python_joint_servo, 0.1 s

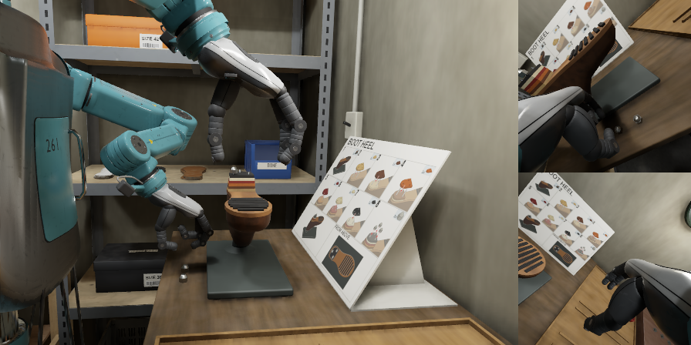R joints 107 63 -83 137 -111 91 -101, 415 -230 267, 0 0 -100, 100 -10 0, 69, tips 15 5 124, 21 89 126, 4 89 125. L joints 76 17 -107 129 29 -103 117, 341 37 43, 0 0 -100, -100 -8 0, 14, tips 17 -27 107, 17 -67 108, 6 -44 74. Torso joints 343. Base. Camera 308 -702 314, 24 96 -15, 97 -24 2
right.servo_j([1.871, 1.092, -1.457, 2.396, -1.930, 1.587, -1.763])
right.gripper.move(0.069)
right.move_thumb(0.015, 0.005, 0.124)
right.move_index(0.021, 0.089, 0.126)
right.move_middle(0.004, 0.089, 0.125)
left.servo_j([1.326, 0.302, -1.863, 2.247, 0.499, -1.804, 2.047])
left.gripper.move(0.014)
left.move_thumb(0.017, -0.027, 0.107)
left.move_index(0.017, -0.067, 0.108)
left.move_middle(0.006, -0.044, 0.074)
torso.move(0.343)
base.move(0.000, 0.000, 0.000)

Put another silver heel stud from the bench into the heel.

right.move_thumb(0.016, 0.004, 0.124)
right.move_middle(0.004, 0.088, 0.125)
left.servo_j([1.330, 0.329, -1.905, 2.237, 0.450, -1.717, 1.989])
left.move_middle(0.006, -0.043, 0.073)
